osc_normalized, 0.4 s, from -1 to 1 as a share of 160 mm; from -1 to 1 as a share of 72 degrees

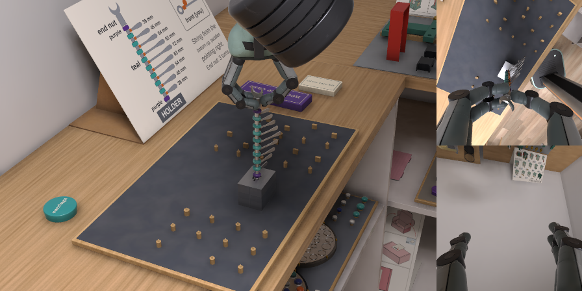R 102 -430 1647, 79 -46 -39, 52 85 5, 126, tips 0 -75 146, 12 74 147, -12 74 147. L 310 388 1011, 0 0 -100, -39 -92 0, 1, tips 0 10 129, 12 -8 131, -12 -8 130. Base. Camera -568 797 1537, 80 -30 -53, -38 -92 -5

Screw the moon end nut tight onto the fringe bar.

[0.000, 0.000, 0.000, 0.000, 0.000, 0.000, -1.00, 0.000, 0.000, 0.000, 0.000, 0.000, 0.000, 0.000, 0.000, 0.000, -0.012, 0.014, -0.003, 0.001, 0.000, -0.634, 1.00, 0.000, -0.012, 0.000, 0.000, 0.008, -0.002, 0.000, 0.015, 0.000, 0.000, 0.000, 0.000]
